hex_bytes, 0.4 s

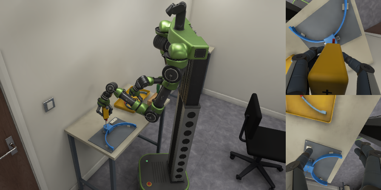R -29 1120 1501, 0 100 0, 99 0 -12, 109, tips 0 -64 146, 12 63 147, -12 62 147. L -244 1085 1313, 3 100 4, -92 4 -39, 35, tips 0 24 143, 12 -28 147, -12 -28 147. Base. Camera 2132, 2 57 82, 100 -4 0

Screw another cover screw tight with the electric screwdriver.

8008008008008008002248008008008008008008008008008027F9788800800800D77800800800800800800800800800800800800
